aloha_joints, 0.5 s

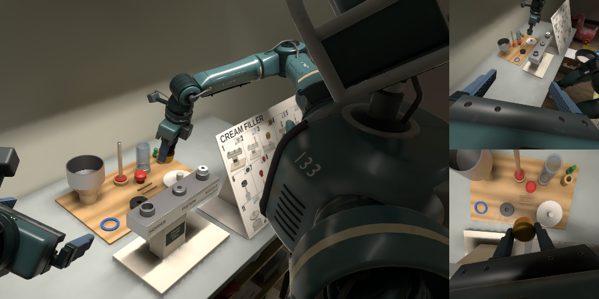R joints 91 82 -103 117 -109 73 52, 411 -402 180, 22 -11 -97, -23 -97 6, 43. L joints 53 40 -26 103 -75 87 -55, 457 119 375, 1 -83 -56, -96 15 -24, 110. Torso joints 448. Base. Camera 209 496 761, 4 -85 -52, -99 -11 10
[0.919, 0.702, -0.461, 1.792, -1.306, 1.523, -0.955, 1.00, 1.594, 1.428, -1.805, 2.040, -1.897, 1.271, 0.901, 0.39, 0.448, 0.000, 0.000, 0.000]

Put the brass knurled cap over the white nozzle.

[0.918, 0.703, -0.461, 1.793, -1.306, 1.523, -0.955, 1.00, 1.625, 1.479, -1.759, 2.138, -1.888, 1.335, 0.560, 0.36, 0.448, 0.000, 0.000, 0.000]
